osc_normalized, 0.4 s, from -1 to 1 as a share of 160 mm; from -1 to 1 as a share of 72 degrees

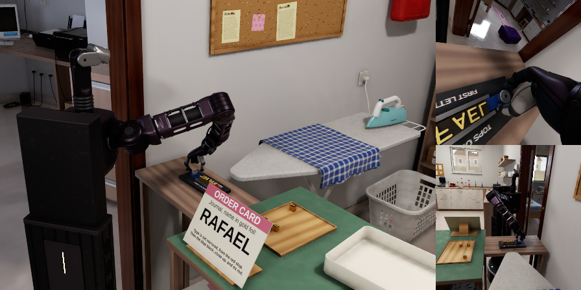R 399 -292 893, 1 -1 -100, 9 100 -1, 35, tips 13 16 104, 20 63 105, 5 63 105, -8 34 55, -18 33 50. Base. Camera -1348 -766 1805, 89 20 -40, 23 -97 3

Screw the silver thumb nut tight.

[0.005, 0.001, -0.004, -0.002, -0.002, 0.631, 0.20, -0.002, 0.019, 0.000, 0.000, -0.007, 0.000, 0.000, -0.016, 0.000, 0.000, 0.000, 0.000, 0.000, 0.000, 0.000, 0.000, 0.000, 0.000]
